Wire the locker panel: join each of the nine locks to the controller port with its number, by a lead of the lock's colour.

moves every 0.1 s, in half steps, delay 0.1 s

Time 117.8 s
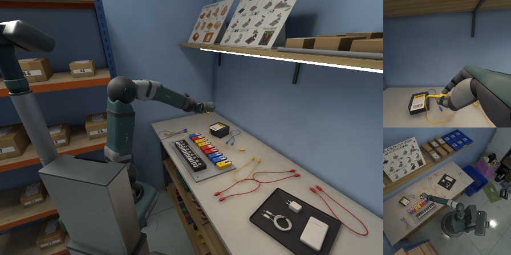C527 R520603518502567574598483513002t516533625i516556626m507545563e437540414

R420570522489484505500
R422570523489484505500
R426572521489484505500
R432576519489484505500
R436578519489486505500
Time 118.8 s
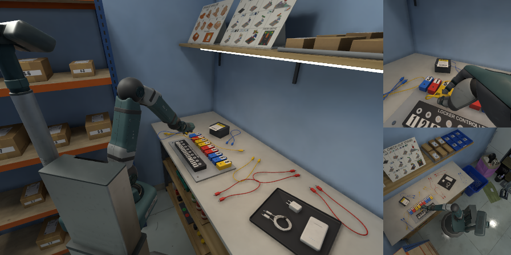C527 R486642527479580556592496540002t516533625i516556626m507545563e440543427

hold
R499500503500500500500
hold
R498504501
R492536503496496500500
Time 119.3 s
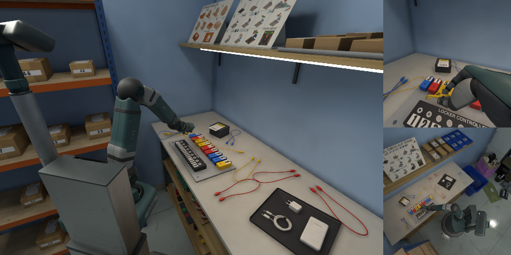C527 R486642527479580556591496540002t516533625i516556626m507545563e440543427

R483570506489494502500
R481580507488494503500
R483574506489494502500
R487560501494496502500
R491548501496498500500
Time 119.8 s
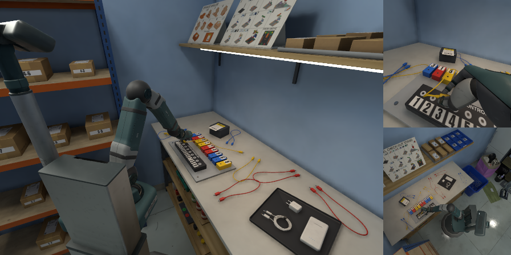C527 R482660528475584548589501545002t516533625i516556626m507545563e445548437

R496536500
R500528500497498499500
R500516500496496498500
R501504502492492495500
R502500503487488491500
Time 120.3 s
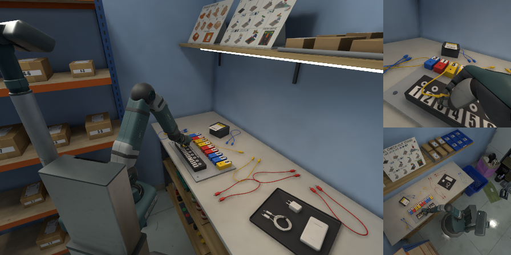C527 R481667528475586544588501548002t516533625i516556626m507545563e447552443

R500500504485484491500
R500500504482480490500
R500500504483478487500
R498500504483478487500
R498500504483476487500
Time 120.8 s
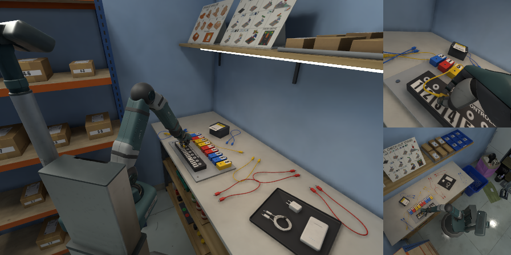C527 R481667528478594527578501562002t516533625i516556626m507545563e447552443

R498500504484476486500
R498500504487476487500
R498500504489476486500
R497502502489476486500
R497502502489476486500
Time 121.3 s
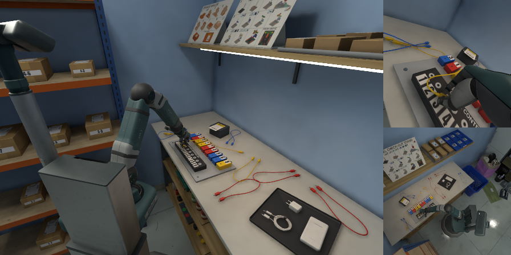C527 R481667529486598510563501578002t517534625i516556626m507545563e446552443

R497502502489476486500
R497502502490474485500
R497502502490474485500
R497502499493476485500
R497504499493476485500
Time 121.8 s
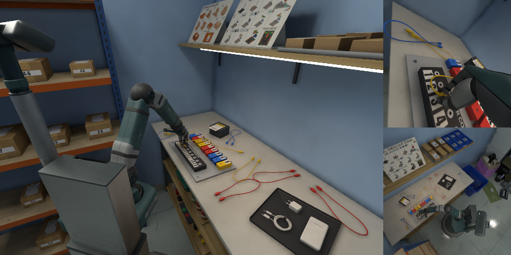C527 R480667529499600499543501590002t517534625i516556626m507545563e446552444

R496504500492474484500
R496504500494474483500
R494504499497476483500
R494504499497476483500
R496504498497474483500
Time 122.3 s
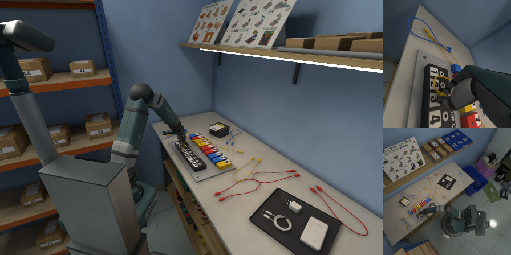C527 R480667529515599496521501598001t518534625i516557626m507545563e445552445

R496504498495476482500
R496504498498476482500
R496504498500476481500
R496506498500476481500
R496506498500476481500
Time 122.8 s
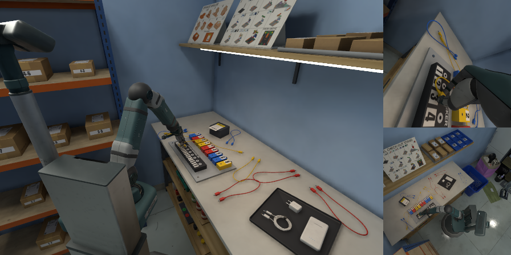C527 R480667529533595500498501600001t518535625i516557626m507545563e444552444

R495506496502478480500
R497506495503478479500t498515495i503483493
R497506495503478479500
R497506495505480478500
R497506495507480477500
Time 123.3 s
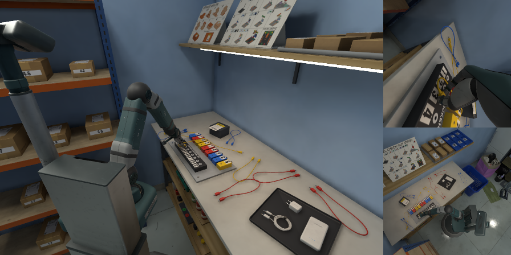C527 R479667529550586510477501597001t517535624i516557626m507545563e443551444

R497506495507482477500
R498506497507482477500
R498506497508484476500
R500506496509486477500
R500506496509486477500
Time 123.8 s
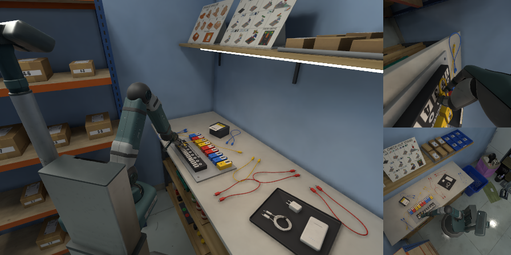C527 R479667528564572526462501592001t517535624i516557626m507545563e442552445

R498506497507490481500
R498506497506492487500
R501504497505496490500
R502504499503498493500
hold
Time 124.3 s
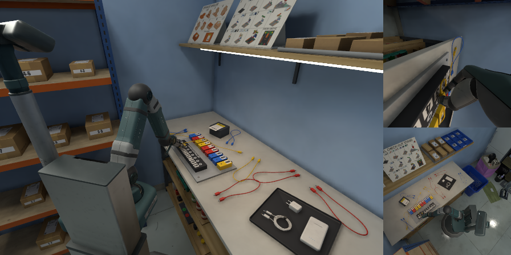C527 R479668528571561535455502589001t516535624i516557626m507545563e443553447

hold
R500504500500500500500
hold
hold
R502502499
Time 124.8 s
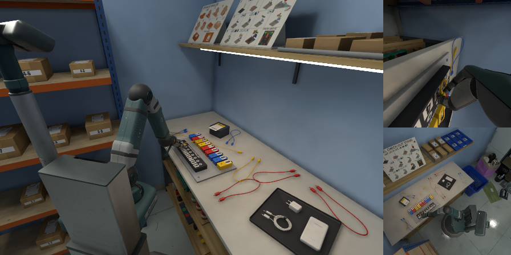C527 R479668528571560535455502589001t516535624i516557626m507545563e443554448

hold
R502498499
R502488499
R507476503502504503500
R517466513505510511500
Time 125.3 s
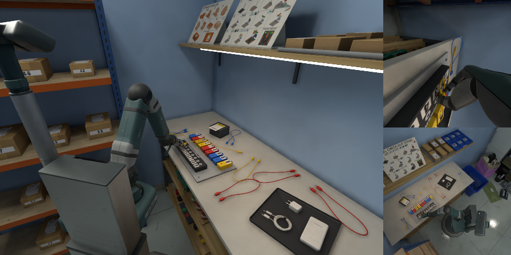C527 R479667528571561535455502589001t516535624i516557626m507545563e443553447

R529466524506516517500
R536476531509520522500
R541484535510522524500
R546488535512522526500
R546488535512522526500
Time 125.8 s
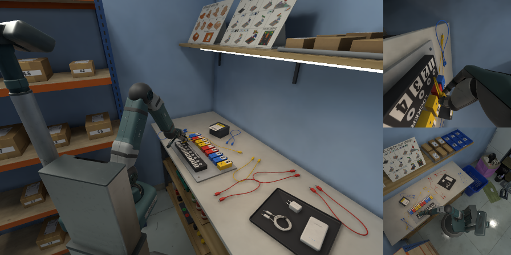C527 R488660535564571528471488595001t514535624i516557626m507545563e444552445

R546488535512522526500
R546486535513522525500
R545488533513522525500
R545488533514522526500
R546488535514522526500t503515495i503482493
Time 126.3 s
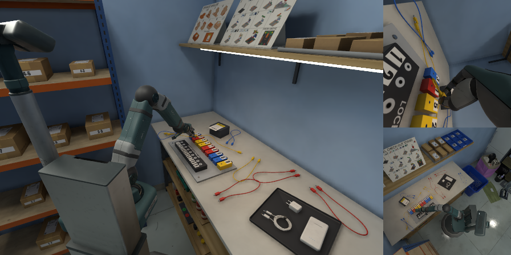C527 R500657545551583525497473596001t514535624i516557626m507545563e449556448

R547488534513522525500
R546490532513522525500
R545488533513522525500
R546488535516522525500
R547490534516522525500
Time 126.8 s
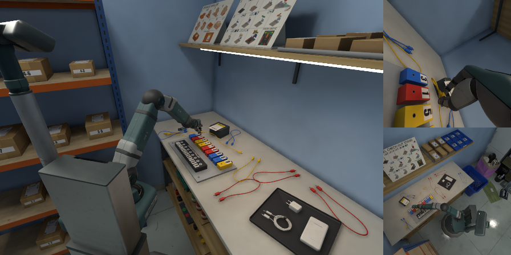C527 R512654554534590527525464590002t515534625i516556625m507545563e455561452

R546490532515522524500
R543488530515520524500
R537486524516520525500
R528486515516520525500
R519482507518520524500
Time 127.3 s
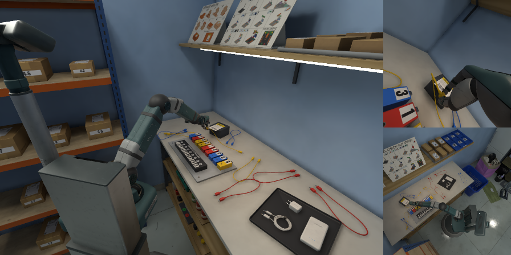C527 R521651562520592533549461578002t515534625i516556625m507545563e460568456

R505480497518520524500
R489478483518518524500t503517495
R476478473517518527500
R469480465517518527500
R466484465517518527500
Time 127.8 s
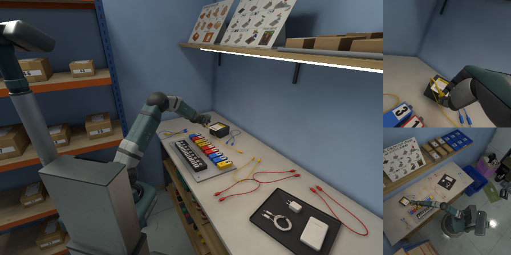C527 R519645560503588547573466559002t515534625i516556625m507545563e459565453

R466490465517518527500
R466496465514516526500
R465504467514516526500
R470512471515516524500
R476524477513514520500
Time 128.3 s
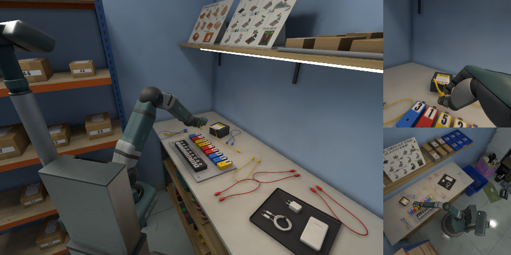C527 R510644551491579561589478541002t515534625i516556625m507545563e454557446

R482532483509510518500
R489532490506508513500
R494524494504504507500t504517494i503484493
R497512499502502503500
hold
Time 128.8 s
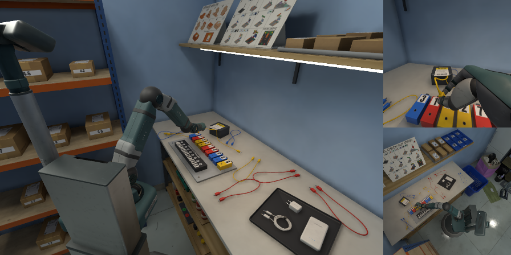C527 R506650548487573567593486533002t516534625i516556625m507545563e454557447

hold
hold
R502508499501502502500
R502518499503504505500
R502532499504506510500t502516495i503484494
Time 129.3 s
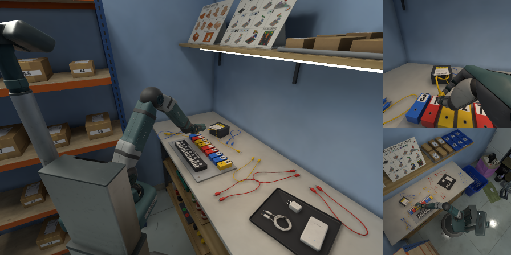C527 R506651548486572568594487532002t517534625i516556625m507545563e455557447

R502542499505508511500
R502540499
R503530501501502502500
R502516499
hold
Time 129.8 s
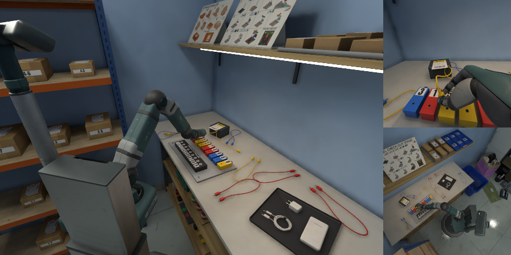C527 R507661548485569570596493528002t517534625i517556626m507545563e457562452

hold
R500500500
Rt501517494i502483493
R497506499t501518494i502482493
R495510496
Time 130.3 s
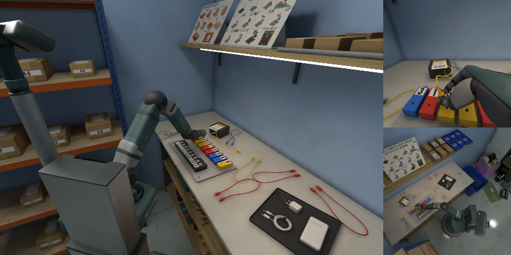C527 R507661548485569571596493528002t517534625i516556625m507545563e458562452

R498512497t502518494
R499510498
R502508499
R502506499
R501508497
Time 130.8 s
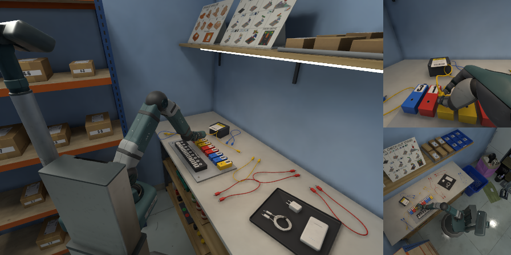C527 R506664547485569571596493528002t517534625i516556626m507545562e458564453

R501508497
R501508494499502503500
R502506492499504506500
R502506492
R504506491498502504500
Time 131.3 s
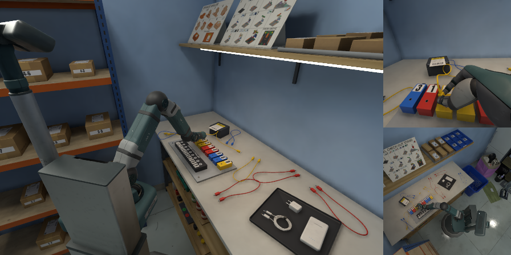C527 R507665546485569571596495526002t518534625i516556626m507545562e459564453

R504506491498502504500
R504506491
R501506490498502501500t499518494
R499506491
R495504496
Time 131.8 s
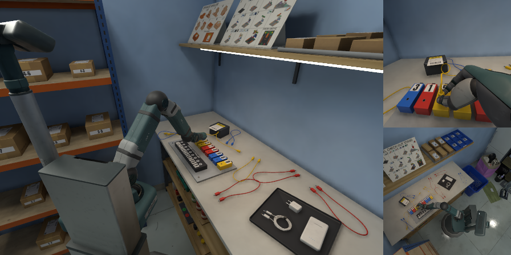C527 R507665544485569571597496525002t518534625i516556626m507545562e459563452

R494504502500498500500
R496506505
R500506507
R500506504498500501500
hold
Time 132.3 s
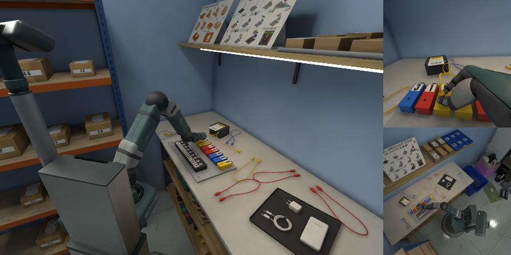C527 R507665545484569571597496525001t518534625i516556626m507545562e459563452

hold
R500506500
hold
Rt500525490i505474487
R501506497t501528488i506472485
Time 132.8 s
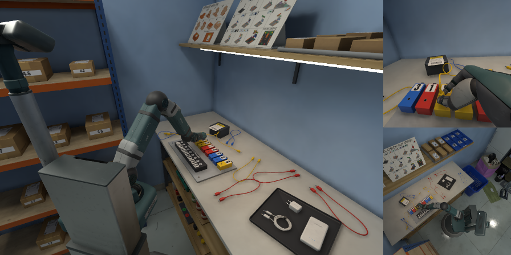C527 R507665545484569571597496525001t518534625i516556626m507545562e459564452

Ri506471485
hold
R499506498t500529488
R499510498
R499512498
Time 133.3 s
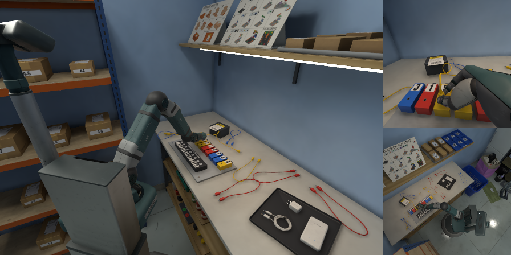C527 R507665545484569571597496525001t518534625i516555625m507545562e459563452

R497514499
R498516501
R498518501
R499520498
R499518498
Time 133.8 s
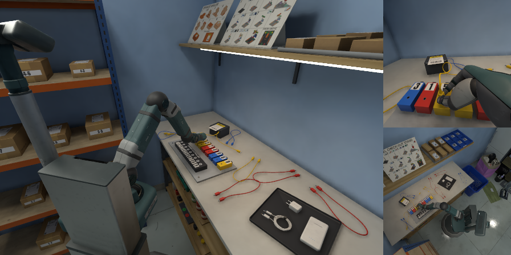C527 R507667545485568571597496525001t518534625i516555625m507545562e459564453

R497518499
hold
hold
R498510501t499515495i503485494
R500504500t500499500i500499500
R500502500t500498500i499502500
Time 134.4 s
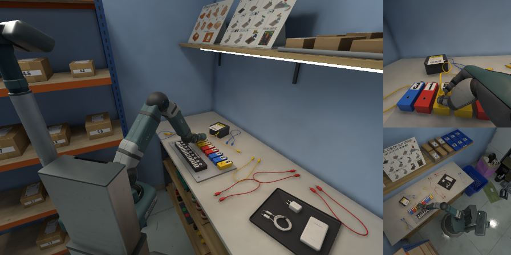C527 R507667545485568571597496525001t518534625i516555625m507545563e459564453

R499500503t500496500i499504500
R499498503t499493499i499509499m500500502
R500496500t498494499i499509499m500497504
R501492494t498497500i499506500m500500505
R503484489t498500500m500498506
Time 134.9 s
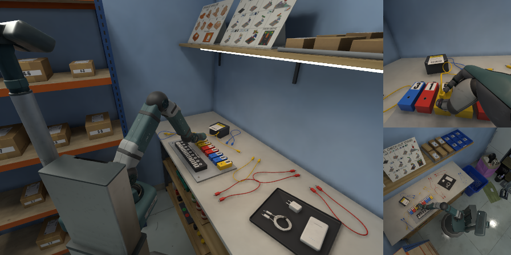C527 R507666545484569571597497525013t517526624i515565625m507543565e459564453

R504470483500502500500m500500507
R504458481t499501500i500499500
R504446476500502500500m499501504
R506436475500504500500t500501500
R505438478
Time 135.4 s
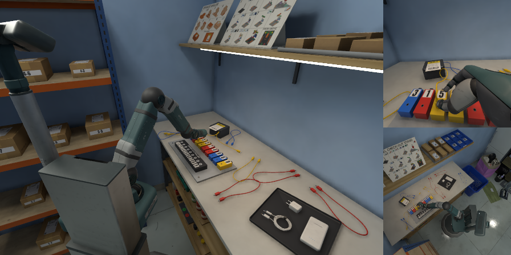C527 R508655540486569571597496523013t515527624i515566625m506543573e456557446

R504446483m500500501
R503462489500502500500
R501476494
R501488497
hold
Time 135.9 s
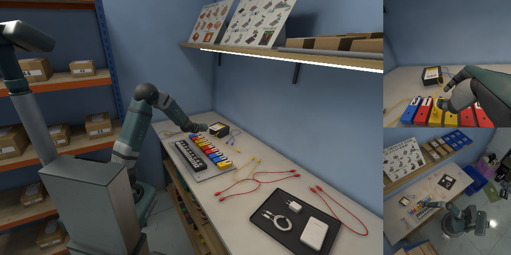C527 R509644536487569571598496521012t515528624i515566626m506543574e452551438

hold
hold
R507494496497500499500t500497500i500503500
R517486489496502500500
R533480477491504501500i500502500
R549478465487506501500
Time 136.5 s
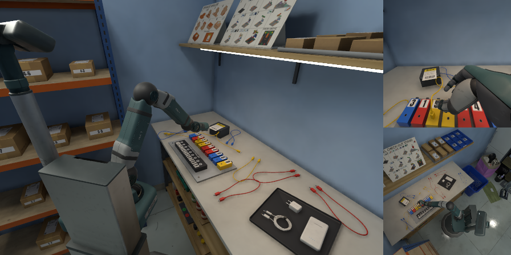C527 R511643535488570570598497521015t515526624i515568625m506543574e451550437

R567482453484508501500
R581490444484510501500
R586502441482510502500
R585514439483510503500
R583526441483510503500
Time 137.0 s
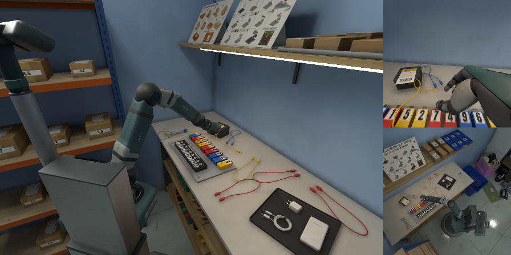C527 R529640522492580560599500513016t515525624i515569626m506543574e455549432

R582536443485510502500
R581542444486508504500
R576546445484508505500
R576550445484506505500
R574552449487506506500
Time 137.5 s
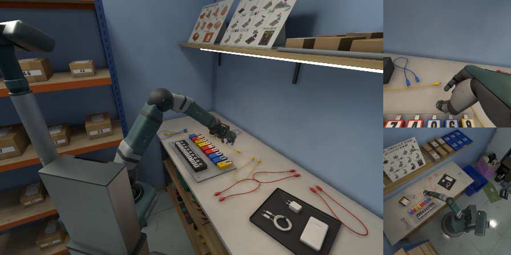C527 R552651505492588547600507504016t515525624i515569626m506543574e467555432

R566550454489506505500
R554542461490504504500
R538528471494502502500
R523518481496502500500
R511508491
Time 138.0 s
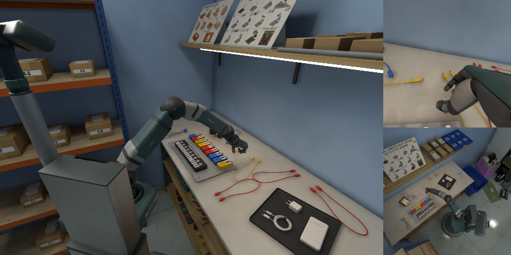C527 R566662495490591540599511500016t515525624i515569626m506543574e479564433

hold
R501500497500500500500
hold
hold
hold
R499494503499498498500
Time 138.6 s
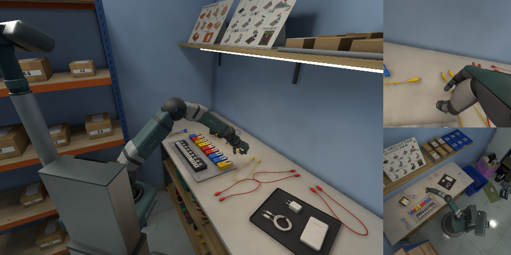C527 R567663495490591539599511499016t515525624i515569626m506543574e480565433

R502488506496494498500
R506484513492486495500
R507482519489480493500
R509482525487476491500
R509484530485472491500
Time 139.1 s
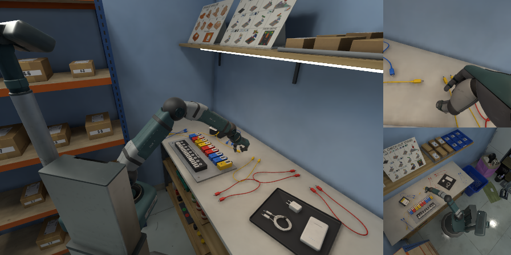C527 R568660497490594533599508508016t515525624i515569626m506543574e480565434

R511490533484470489500
R512496535484470489500
R513498536485470488500
R512500537485472488500
R512500537485472488500
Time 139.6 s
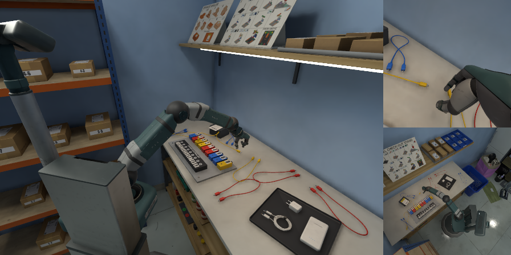C527 R571658505493598516594501535016t515525624i515569626m506543574e482571438

R512500535484470489500
R511500536484470489500
R511500536485472488500
R510502534487472487500
R511504533485472488500
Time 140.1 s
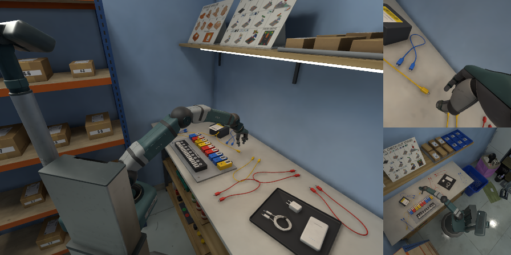C527 R575658514501600500580499559016t515525624i515569626m506543574e485579444

R510510531486474490500
R507520526486476490500
R504530521488478489500
R503538517491480489500
R503536512493486493500
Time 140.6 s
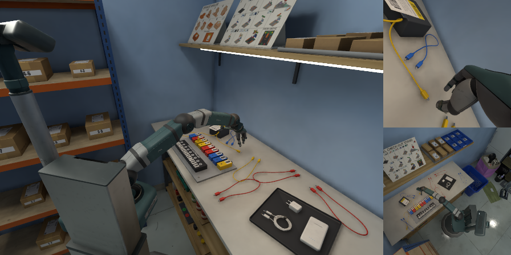C527 R578663522514598488562501578016t515525624i515569626m506543574e488590449

R502526506495492496500
R499514503
hold
R500500500500500500500
hold
R498502501
R493508504499496498500
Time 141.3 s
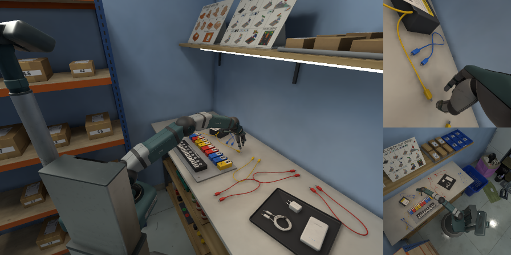C527 R578668523517598486558501582016t515525624i515569626m506543574e489594451

R485516507496492498500
R479530511496490498500
R478540514496490498500
R486538509
R495528503
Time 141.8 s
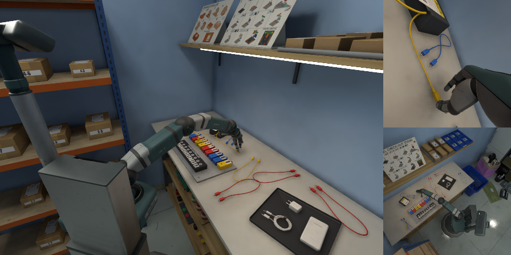C527 R575673525519597485553502585016t515525624i515569626m506543574e488595452

R498514501
hold
hold
Rt500506500i500495500
hold
Ri500494500
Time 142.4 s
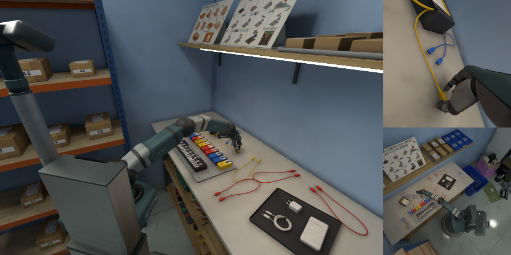C527 R574678525520597485551503586015t515526624i515568626m506543574e488596453

Rt500504500i500494500
Rt500504500i501494500
Rt500504500i501494500
Rt500504500i501493500
Rt500502499i500496499
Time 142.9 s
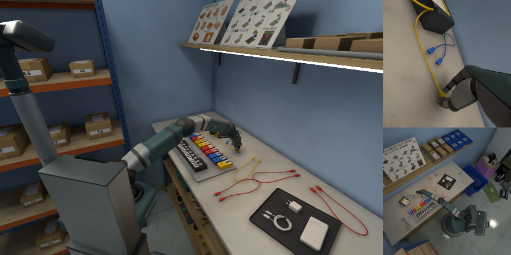C527 R574678525520597485551503586004t515533625i516560626m506543574e488596453

Rt500508497i501491496m500500498
Rt501514495i502486494m500500497
Ri502488495m500500497
Rt502508498i501493498m500500497
Rt502506498i501495498m500500497
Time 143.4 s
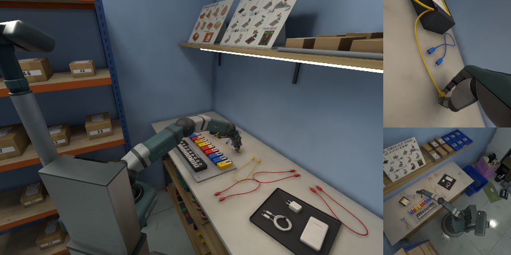C527 R574678525520597485551503586001t514534624i516557625m506543572e488596453

Rm500500497
Rm500500497
R500498500m500500497
R499488498
R497476499m500500497
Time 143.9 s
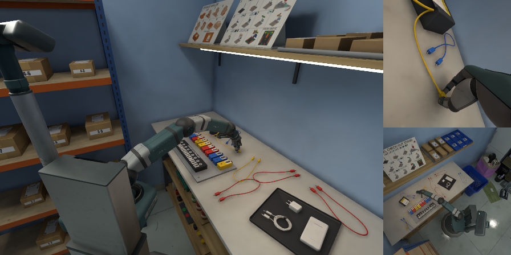C527 R574678525520597485551503586002t515534624i516558625m506544568e488596453

R486456497504504500500
R471438495508508502500
R454424491515514505500m500501498
R440420488520520506500
R435418487521520508500t502507498i501493498
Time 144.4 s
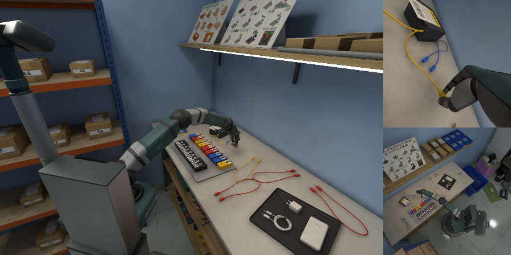C527 R569667525519598489555499583002t515534624i516558625m506544565e482582450

R432418486521520508500i501494499
R432420486523520509500t502508498i501493498
R432420486523518509500t501510498i501491497
R433420488521518511500t501511497i501489496
R432424486522518512500t502512496i502488495
